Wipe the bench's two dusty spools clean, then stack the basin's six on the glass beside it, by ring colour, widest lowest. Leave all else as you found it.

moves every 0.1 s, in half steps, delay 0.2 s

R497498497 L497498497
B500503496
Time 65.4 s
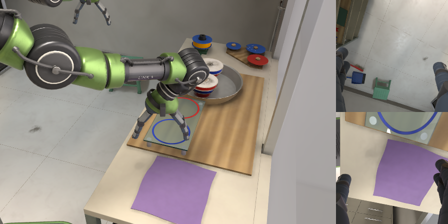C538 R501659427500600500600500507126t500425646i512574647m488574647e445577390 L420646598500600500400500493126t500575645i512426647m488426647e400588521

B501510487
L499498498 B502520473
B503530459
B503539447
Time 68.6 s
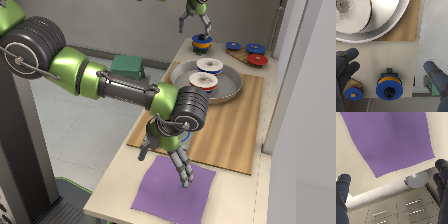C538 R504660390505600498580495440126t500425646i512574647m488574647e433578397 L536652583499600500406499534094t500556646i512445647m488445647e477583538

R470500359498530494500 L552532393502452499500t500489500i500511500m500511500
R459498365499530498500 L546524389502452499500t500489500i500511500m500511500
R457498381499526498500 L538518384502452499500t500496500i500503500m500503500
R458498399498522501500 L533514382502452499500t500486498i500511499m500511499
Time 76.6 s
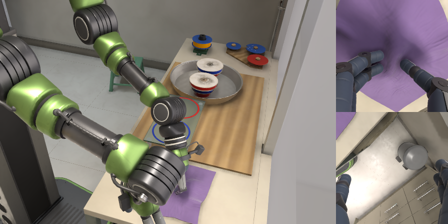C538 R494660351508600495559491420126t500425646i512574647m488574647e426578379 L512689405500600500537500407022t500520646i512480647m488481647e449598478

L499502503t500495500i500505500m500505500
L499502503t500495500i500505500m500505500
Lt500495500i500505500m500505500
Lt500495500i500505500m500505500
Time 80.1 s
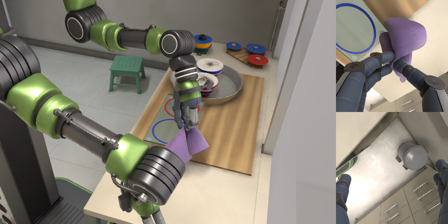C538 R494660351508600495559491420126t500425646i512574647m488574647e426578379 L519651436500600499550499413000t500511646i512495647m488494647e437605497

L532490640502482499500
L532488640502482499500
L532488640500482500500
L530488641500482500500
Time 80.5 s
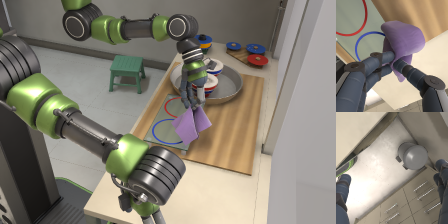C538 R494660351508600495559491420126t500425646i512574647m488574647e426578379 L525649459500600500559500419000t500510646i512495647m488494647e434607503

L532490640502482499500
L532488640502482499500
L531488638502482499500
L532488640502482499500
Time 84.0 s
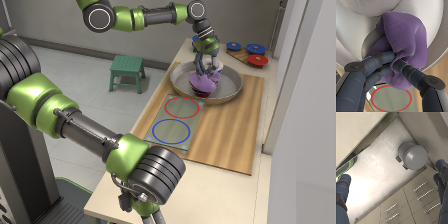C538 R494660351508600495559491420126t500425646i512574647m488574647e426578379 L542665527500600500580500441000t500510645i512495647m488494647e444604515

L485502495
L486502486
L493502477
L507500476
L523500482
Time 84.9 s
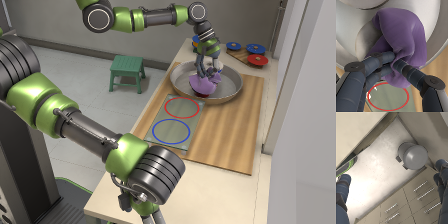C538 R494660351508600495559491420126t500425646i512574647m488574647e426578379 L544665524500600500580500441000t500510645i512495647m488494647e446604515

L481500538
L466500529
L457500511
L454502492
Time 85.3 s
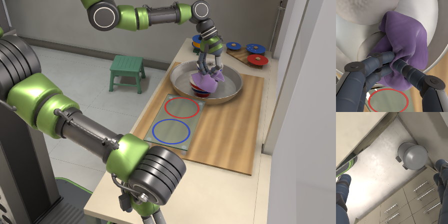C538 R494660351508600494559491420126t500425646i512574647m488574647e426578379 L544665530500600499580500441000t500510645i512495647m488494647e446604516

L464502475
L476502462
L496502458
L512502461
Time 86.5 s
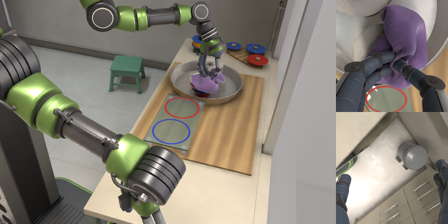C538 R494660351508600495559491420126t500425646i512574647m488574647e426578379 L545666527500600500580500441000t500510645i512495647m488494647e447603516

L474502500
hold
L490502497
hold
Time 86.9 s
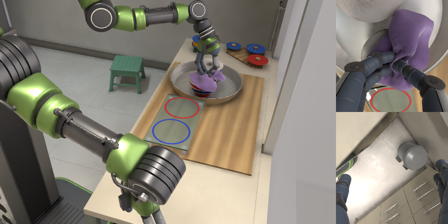C538 R494660351508600494559491420126t500425646i512574647m488574647e426578379 L542666529500600500580499441000t500510645i512495647m488494647e444604515

hold
hold
hold
L496486500
L496468500
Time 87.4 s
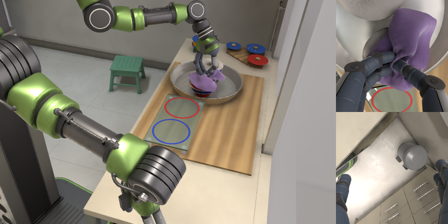C538 R494660351508600494559491420126t500425646i512574647m488574647e426578379 L542666528500600500580500441000t500510645i512495647m488494647e444604515

L496438500
L496416501
L500404511500494500500
L505406524500486500500
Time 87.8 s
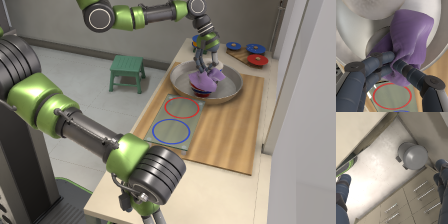C538 R494660351508600494559491420126t500425646i512574647m488574647e426578379 L542660528500600500580500441000t500510645i512495647m488494647e444604515

L512424547500474500500
L518446566500464500500
L521470580500456500500
L523486585500454500500
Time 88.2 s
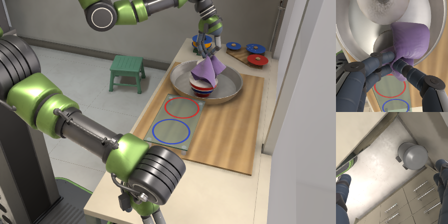C538 R494660351508600495559491420126t500425646i512574647m488574647e426578379 L543645534500600500587500450000t500510645i512495647m488494647e447603517

L524496587500452500500
L523508585500452500500
L520522578502456499500
L518540566502464499500
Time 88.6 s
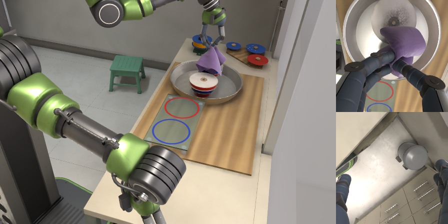C538 R494660351508600494559491420126t500425646i512574647m488574647e426578379 L548644549500600499597500475000t500510645i512495646m488494647e451601521

L511562543502476499500
L505578524
L499580509502494499500
L496570501
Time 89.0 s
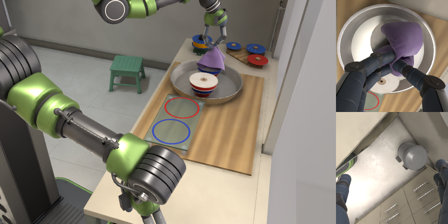C538 R494660351508600494559491420126t500425646i512574647m488574647e426578379 L551651557500600499600500490000t500510645i512495646m488494647e454600524

L496556500
L495544498
hold
L497512499
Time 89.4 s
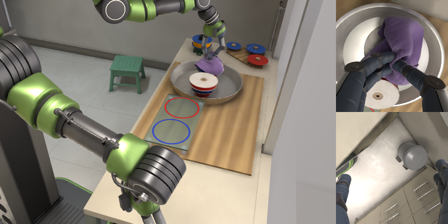C538 R494660351508600494559491420126t500425646i512574647m488574647e426578379 L551664558500600500600500492000t500510645i512495646m488494647e454600524

hold
hold
hold
hold
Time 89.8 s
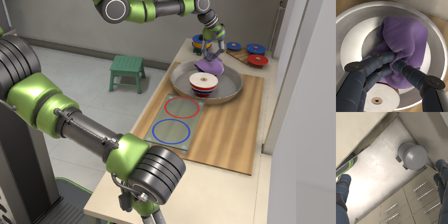C538 R494660351508600494559491420126t500425646i512574647m488574647e426578379 L551665558500600500600500492000t500510645i512495646m488494647e454600524

hold
L496500500
L492500497
L488500492
L493500483
L502500478
L517502483
L528502495
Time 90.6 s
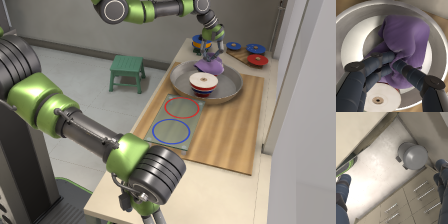C538 R494660351508600494559491420126t500425646i512574647m488574647e426578379 L550665556500600500600500492000t500510645i512495646m488494647e453600523

L527500513
L518500529
L500500539
L483500539
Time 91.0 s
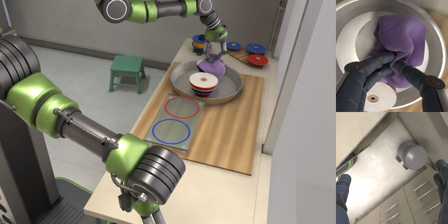C538 R494660351508600495559491420126t500425646i512574647m488574647e426578379 L554666556500600500600500492000t500510645i512495646m488494647e457598524

L466502529
L456502513
L454502492
L460500475
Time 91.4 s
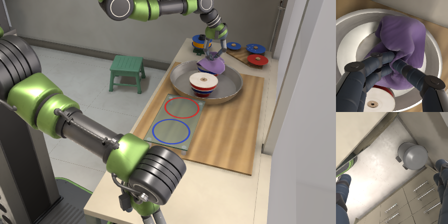C538 R494660351508600494559491420126t500425646i512574647m488574647e426578379 L552666561500600500600500492000t500510645i512495646m488494647e456599526

L474502463
L493502455
L512504461
L527502470
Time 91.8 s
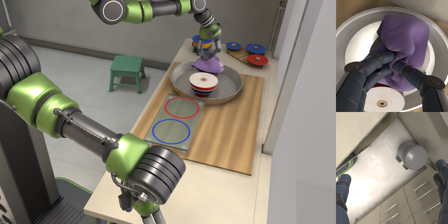C538 R494660351508600494559491420126t500425646i512574647m488574647e426578379 L547666558501600500600500492000t500510645i512495646m488494647e451601523

L537502490
L539502506
L530502522
L518500536
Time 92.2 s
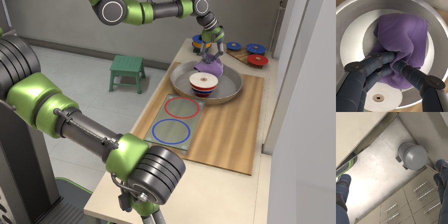C538 R494660351508600495559491420126t500425646i512574647m488574647e426578379 L551666554500600500600500492000t500510645i512495646m488494647e455600523

L498500539
L479502534
L468502517
L467502498
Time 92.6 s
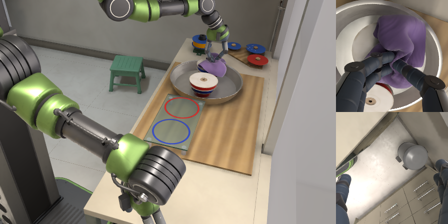C538 R494660351508600494559491420126t500425646i512574647m488574647e426578379 L554666559500600500600500492000t500510645i512495646m488494647e458598526

L473502487
hold
hold
hold
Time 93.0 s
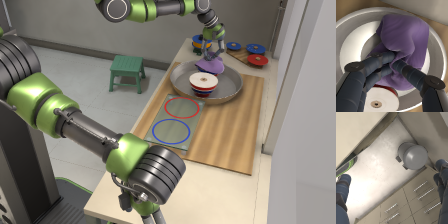C538 R494660351508600494559491420126t500425646i512574647m488574647e426578379 L550666559501600500600499492000t500510645i512495646m488494647e454600524

hold
L495486498
L495468498
L497438497
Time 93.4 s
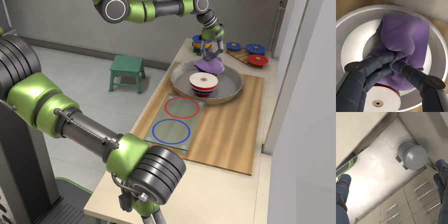C538 R494660351508600494559491420126t500425646i512574647m488574647e426578379 L550666559500600500600500492000t500510645i512495646m488494647e454600524

L494414491500502500500
L492402473500506500500
L485408446500510500500
L476432413500518500500
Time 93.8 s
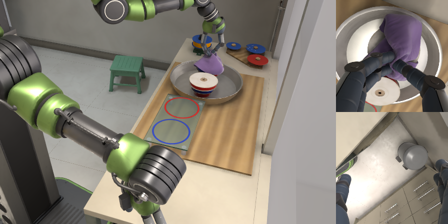C538 R494660351508600494559491420126t500425646i512574647m488574647e426578379 L550654558500600500600500491000t500510645i512495646m488494647e453601523

L469460385500522500500
L465484370498526501500
L464498361498528501500
L464504361498528501500
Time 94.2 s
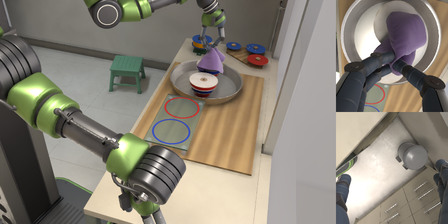C538 R494660351508600494559491420126t500425646i512574647m488574647e426578379 L546646541501600500598500480000t500510645i512495646m488494647e447603517

L464506360500530500500
L462506362500528500500
L464506360498528501500
L464506361498528501500
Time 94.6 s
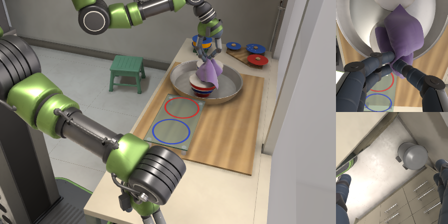C538 R494660351508600494559491420126t500425646i512574647m488574647e426578379 L541647522500600500594500466000t500510645i512495646m488495647e441605513

L464506361498530501500
L464506361500530500500
L464506361498530501500
L464506361498528501500
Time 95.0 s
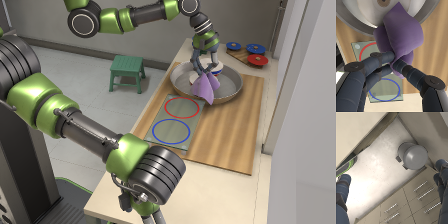C538 R494660351508600494559491420126t500425646i512574647m488574647e426578379 L535648496500600501586500449000t500510645i512495647m488495647e434607508

L464506361498528501500
L464508361498528501500
L464508361498528501500
L464506361498530501500
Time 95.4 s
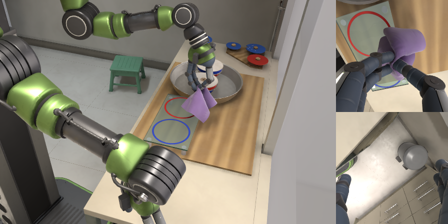C538 R494660351508600494559491420126t500425646i512574647m488574647e426578379 L529650473500600501577501436000t500510645i512495647m488495647e432607505

L464506360497530499500
L464506361497530499500
L464506361499528498500
L464506361500528500500
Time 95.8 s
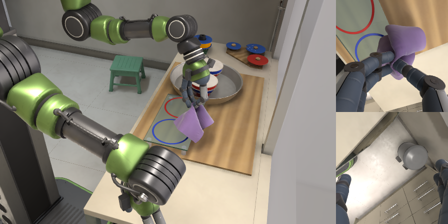C538 R494660351508600494559491420126t500425646i512574647m488574647e426578379 L524651450500600500565500424000t500510645i512495647m488495647e435606501

L464506361498528501500
L464512361498528501500
L464518366498528501500
L468532377498526501500
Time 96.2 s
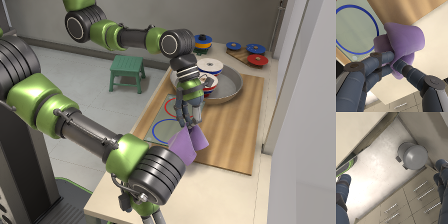C538 R494660351508600494559491420126t500425646i512574647m488574647e426578379 L518653428500600501553501415000t500510645i512494647m488495647e439605494

L472544393498524501500
L478562416498518501500
L482576438499514498500
L487588462
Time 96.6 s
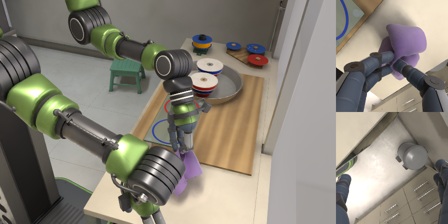C538 R494660351508600495559491420126t500425646i512574647m488574647e426578379 L513659409499600501541501409000t500510645i512494647m488495647e444602485

L493588481
L496576495498502501500
L498556501
L499532503
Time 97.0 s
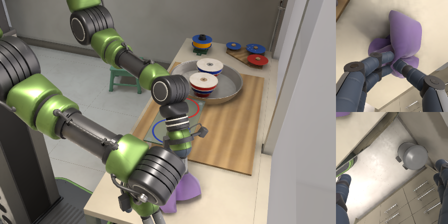C538 R494660351508600495559491420126t500425646i512574647m488574647e426578379 L512672404500600501537501407000t500510645i512494647m488495647e446600481

L499514503
hold
hold
hold
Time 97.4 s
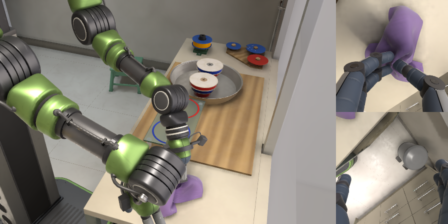C538 R494660351508600495559491420126t500425646i512574647m488574647e426578379 L512678403499600500537501407000t500510645i512494647m488495647e447599480

hold
Lt500480490i500514493m500515493
L498496501t500511505i500483505m500483505
Lt500551505i500449505m500452505
Lt500561501i500441502m500442502
L499496503t500551495i500454497m500453497
L499494503i500471493m500469493
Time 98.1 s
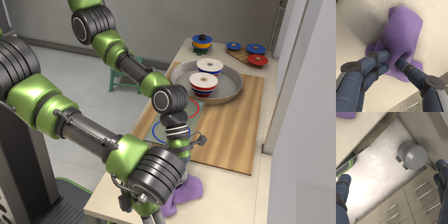C538 R494660351508600495559491420126t500425646i512574647m488574647e426578379 L512678403499600500537500407054t500538653i512466653m488468653e447599480

L501484513
L503476525500496500500i500492497
L509470550500494500500
L515472576500490500500
